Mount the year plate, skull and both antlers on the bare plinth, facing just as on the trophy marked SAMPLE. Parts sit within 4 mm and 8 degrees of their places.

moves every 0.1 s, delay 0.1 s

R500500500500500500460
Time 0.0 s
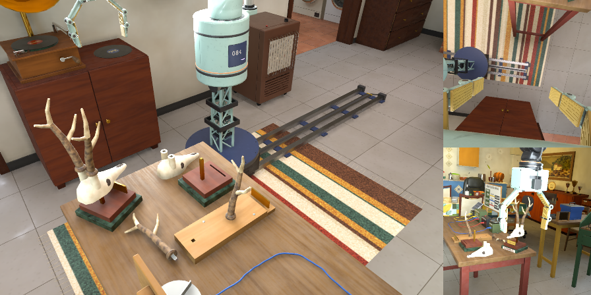C536 R380606571500600500423500437176e436430621

R503501498500500500460
R507502494500500500460
R509503491
R510503490499500499460
R512503488499500499460
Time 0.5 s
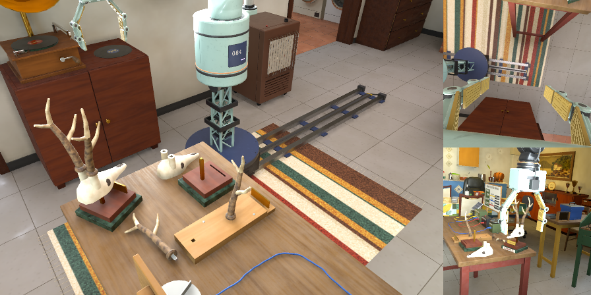C536 R383607568500600500423500437139e437431619

R515504486499500499460
R521506479499500499460
R527508473498500498460
R534510467497500498460
R538511463497500498460
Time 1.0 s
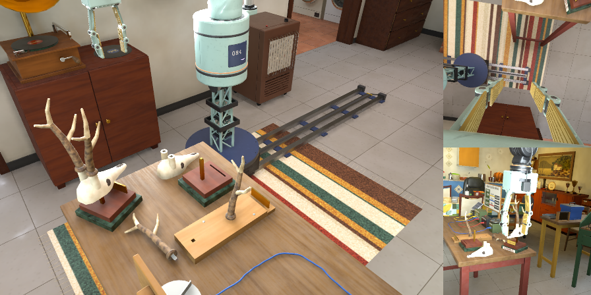C536 R395611557502600498422500437067e441432612

R540511461497500498460
R540511460496500497474
R540511461496500497500
R540511461496500497500
R541511460496499497500
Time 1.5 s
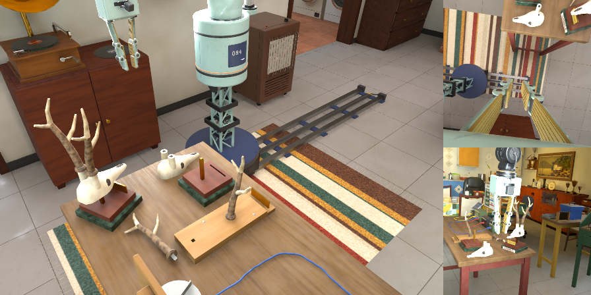C536 R416617537504600495422500437026e449436599

R541511460496500497500
R540511461496500497500
R540511460496500496500
R540510460496500496500
R540511460496500497500
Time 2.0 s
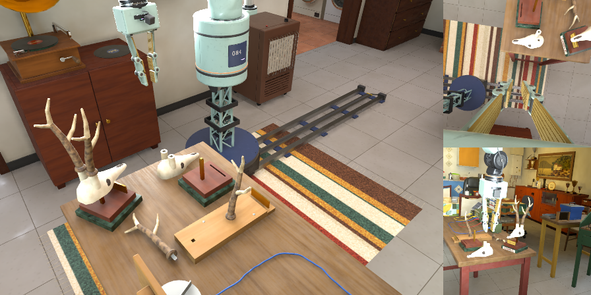C536 R437623517508599491422501437026e459442585

R540511460495500497500
R540511461495500497500
R540511460495500497500
R541510460496500497500
R540511460496500497500
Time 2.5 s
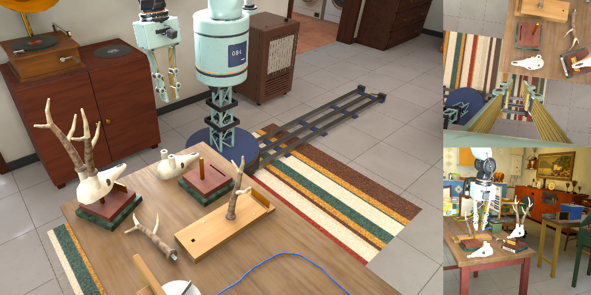C536 R458629496511599487422500437026e469449573

R540511460496500497500
R540511460495500497500
R540511459495500496500
R540511460
R540510459496500497500
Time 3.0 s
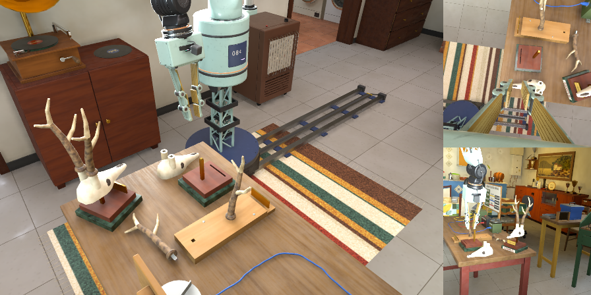C536 R479635476514598484422501437026e480459561

R541511460495500497500
R540510460495500497500
R540511460495500497500
R540511459495500497500
R540511460495500497500
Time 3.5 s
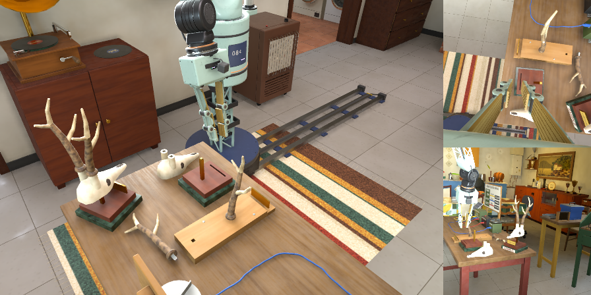C536 R500641456517596479423500437026e492470551

R540510460495500497500
R540512460495500497500
R539515461496500497500
R534520465496500497500
R528525471
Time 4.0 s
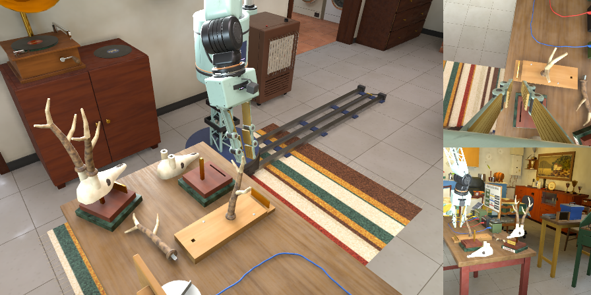C536 R520648437520595477423501437026e502485541

R518528480
R511528486
R506521492
R503513495
R501506497
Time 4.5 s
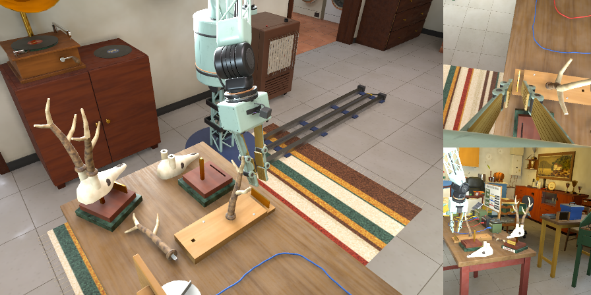C536 R526660430521594475423501437026e506496534

hold
hold
hold
hold
R500502500
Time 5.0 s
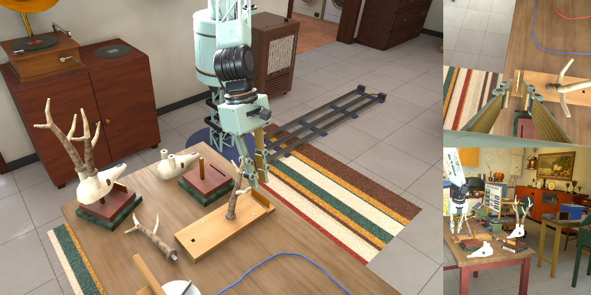C536 R526661430522594474423500437026e506496534

R500508498499500500500
R500515496499501500494
R501521495
R503520494
R503516495
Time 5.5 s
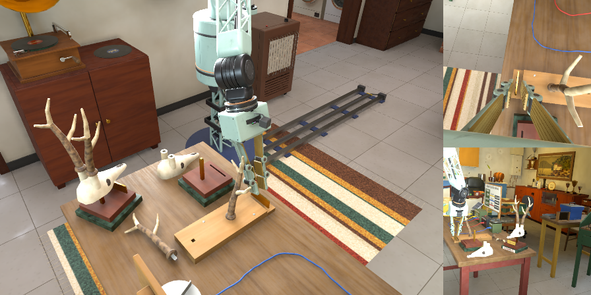C536 R526668428521594473422500437020e506503531

R503511497
R501504499
hold
hold
R500500500500500500480
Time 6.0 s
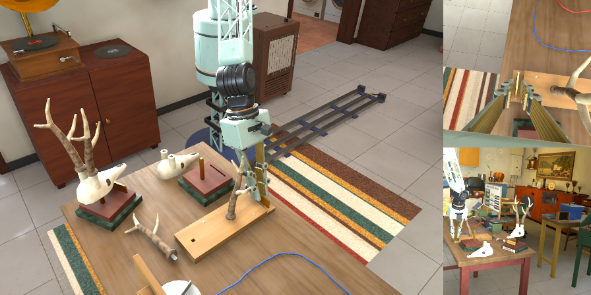C536 R527671427521594473422500437020e507505530

hold
hold
hold
hold
hold
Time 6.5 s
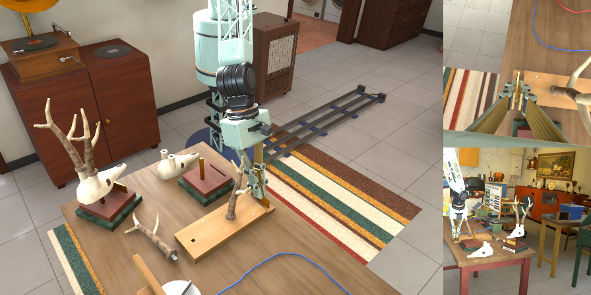C536 R527671427521594473422500437003e507505530

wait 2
R500490500
R499481500
R496473503
R492473506500499500500
R484477514
R476481521
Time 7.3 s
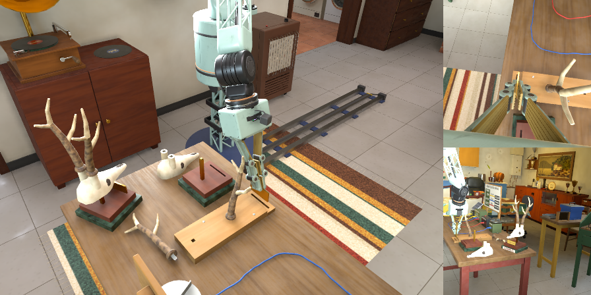C536 R525661429521594472422499437003e504495535

R467488528501498499500
R461491532
R459493535502497500500
R460495535
R464498531502498500500
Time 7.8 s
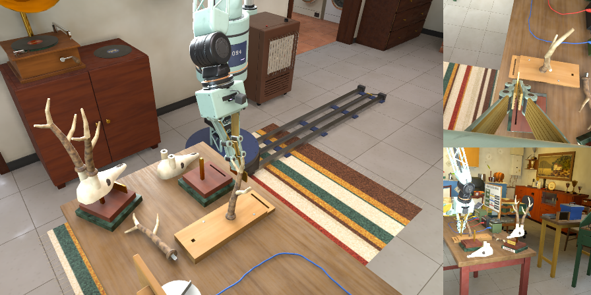C536 R507655444523593472424499435003e491483542

R470500526
R479505519
R487510512502499501500
R493513506
R498511502
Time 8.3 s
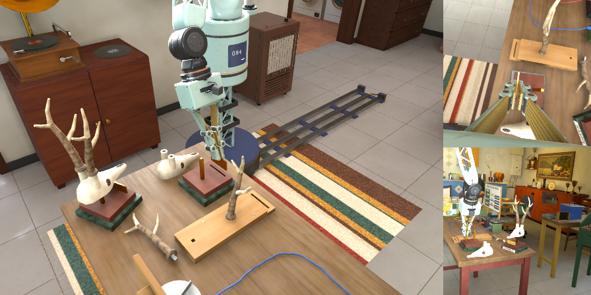C536 R494657455523594474425500433003e484482543

R500506501
hold
hold
hold
hold
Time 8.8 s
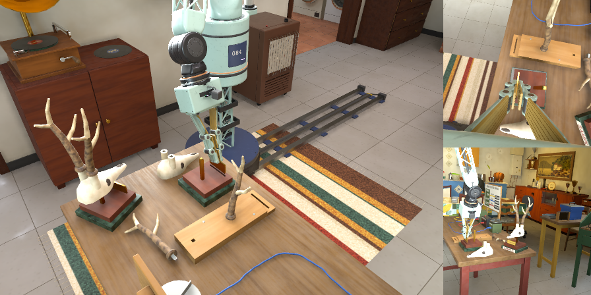C536 R494660455523594474425500433003e484483543

hold
R500502500
R500505500
R500506500
R500506500
R500505500
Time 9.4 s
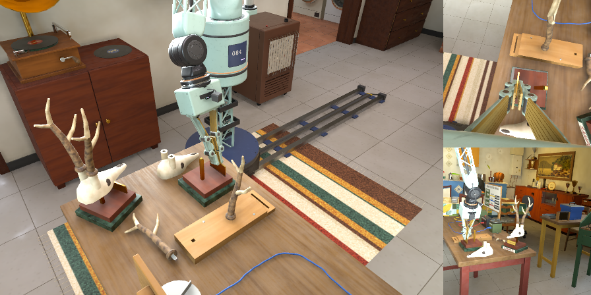C536 R494662455523594474426500433003e484484542

R500505500
R500505500
R500505500
R500506500
R500505500
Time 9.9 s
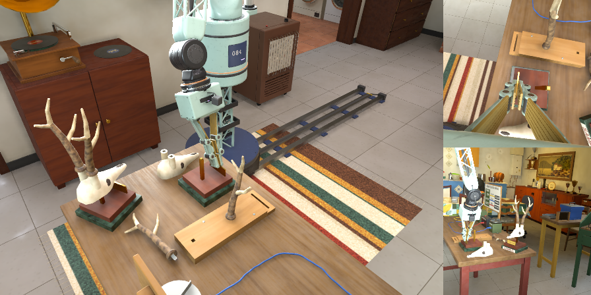C536 R494664455523594474425500433003e483486541

R500500500
hold
hold
hold
hold
hold
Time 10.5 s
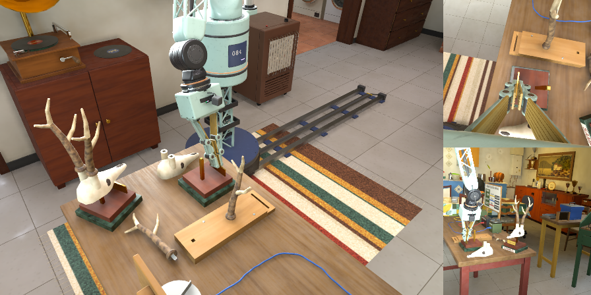C536 R494664455523594474425500433003e483486541

R500500500501500500516
hold
hold
hold
hold
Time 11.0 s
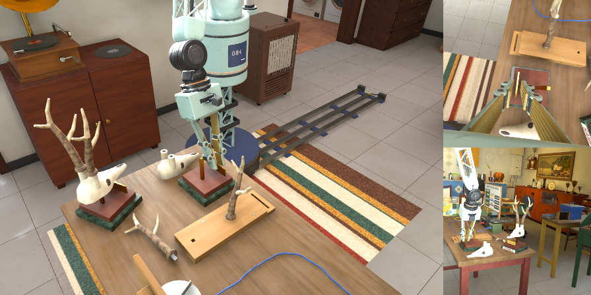C536 R494664455523594475425500433022e484486541

hold
hold
hold
R498491503
R496483505500501500500
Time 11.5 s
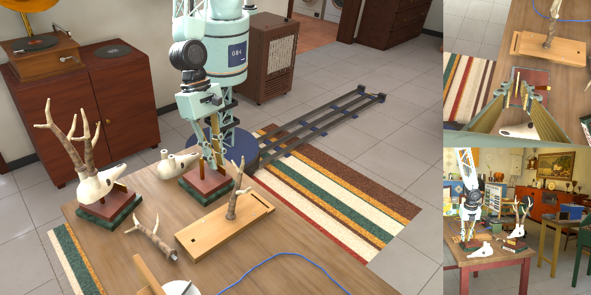C536 R494664455523594475425500433022e483485541

R493479506501504500500
R491482505502507500500
R490487504503511500500
R489489504504514500500
R488492503505516500500
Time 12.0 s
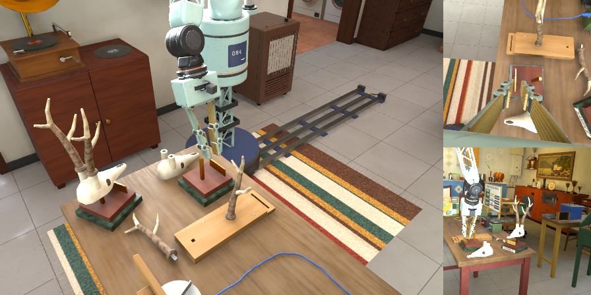C536 R489655458519595474416502446022e483478546

R486493504505517500500
R485492504505518501500
R485492504505518501500
R485493504505518501500
R484494505505518501500
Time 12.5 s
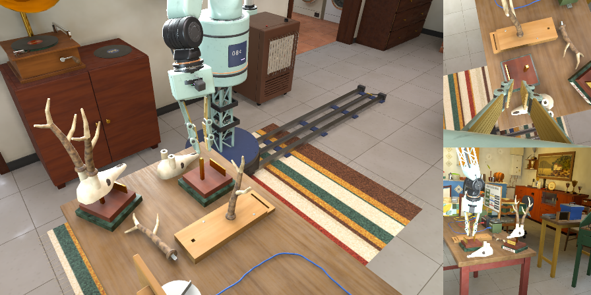C536 R482651460512597478403506475022e482474549

R485495505506518500500
R485497505506518500500
R483497505505518501500
R484498505505518501540
R484499504505518501540
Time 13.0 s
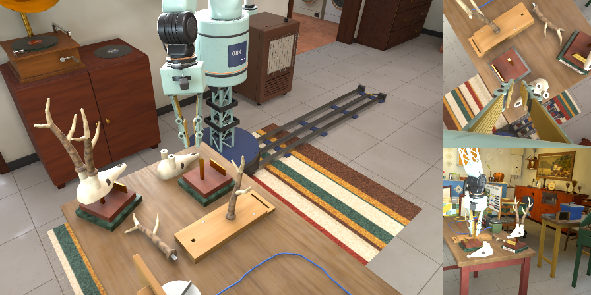C536 R474649462506598483401507508022e480473549

R484500505505518501540
R484501505505517501540
R484502505505517501540
R484504504505518500540
R484504505505518500531
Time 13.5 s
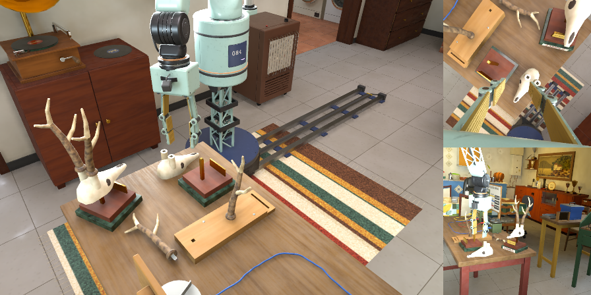C536 R465649465502600491408505540085e478476548

R484504505505518501500
R485505504505517501500
R487506503504515501500
R489508504504513500500
R493513503502509500500
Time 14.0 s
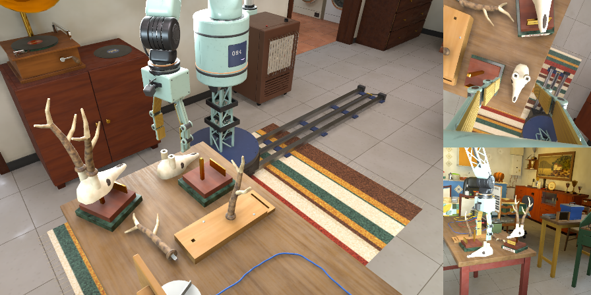C536 R458652467500600499424501565102e474480546

R495517501501506501500
R497516501501503501500
R499512500
R500506500
hold
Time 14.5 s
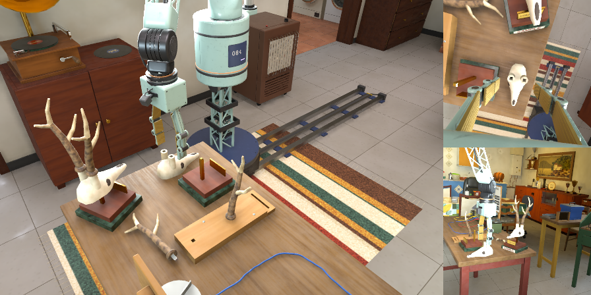C536 R456659467500600501428499569102e473486543

hold
hold
hold
R500509500
R500519500500500500487
R500529501500500499500
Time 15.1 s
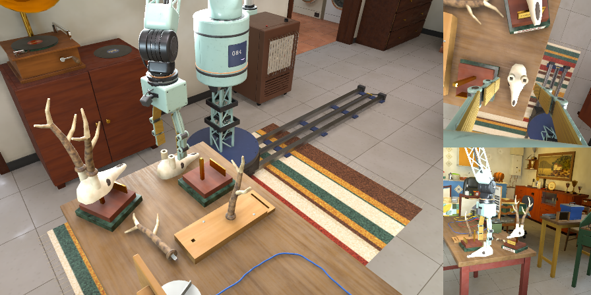C536 R456661467500600500428499569102e473488542

R500532501
R500530500
R500526500
R500517500
R500510500
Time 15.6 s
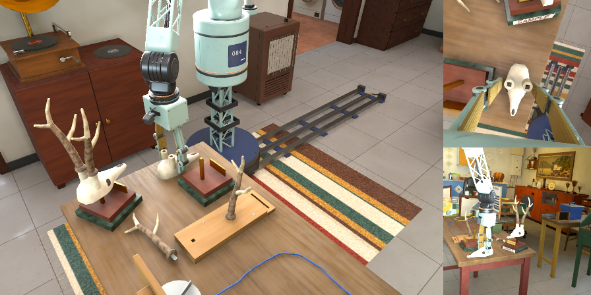C536 R456676468500600501428500569089e471498537

R500505499
R500501500
hold
R500499500499500500466
hold
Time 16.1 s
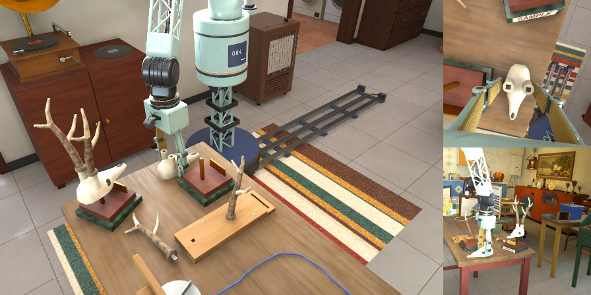C536 R457678468500600500428500569089e471498537

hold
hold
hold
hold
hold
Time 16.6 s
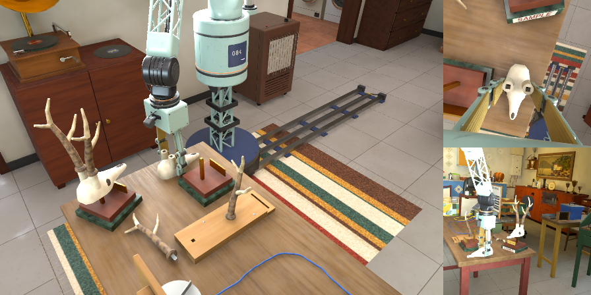C536 R457677467501600500428501569072e471498537

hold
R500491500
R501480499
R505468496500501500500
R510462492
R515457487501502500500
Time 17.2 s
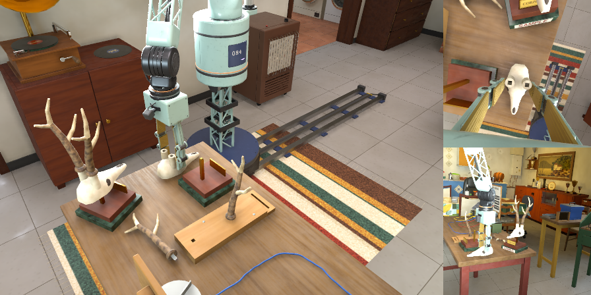C536 R458666466500600499428501570073e473490540

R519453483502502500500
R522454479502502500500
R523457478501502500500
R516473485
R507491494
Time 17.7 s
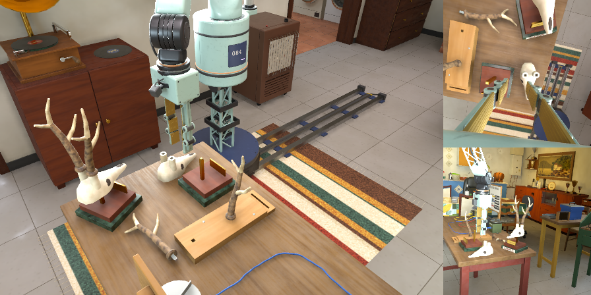C536 R469644457499600500431500572055e482481544

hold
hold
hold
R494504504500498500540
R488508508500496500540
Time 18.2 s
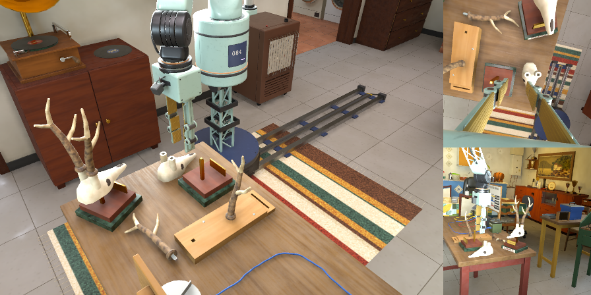C536 R468645457500600500430500571055e481482544

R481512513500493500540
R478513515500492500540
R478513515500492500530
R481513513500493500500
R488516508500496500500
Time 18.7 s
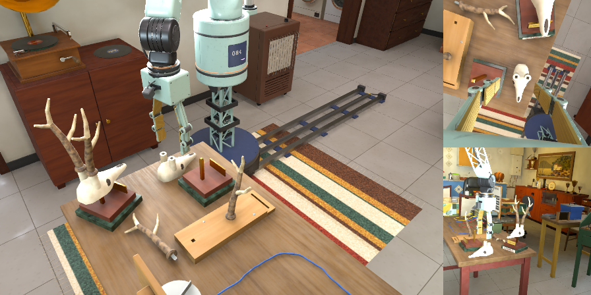C536 R457652464500600500421500562102e474482545

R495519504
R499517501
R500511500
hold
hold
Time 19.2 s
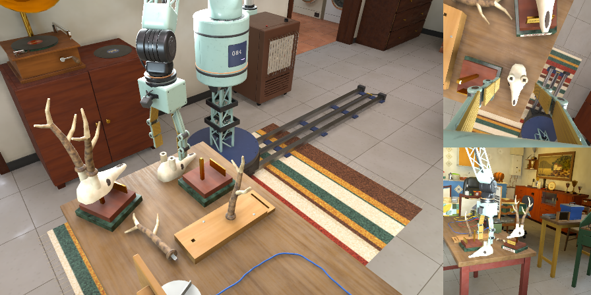C536 R456659465500600500421500561102e473487542

hold
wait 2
R497494496500499500484
R494488492
R493487492500499500500
R495492494
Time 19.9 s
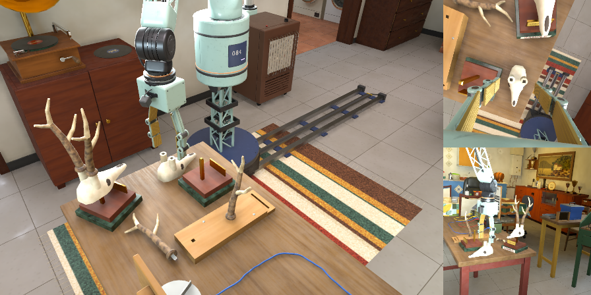C536 R455655463500600500420500560095e472486543

R497497497
R499499499
hold
hold
hold
R500508500
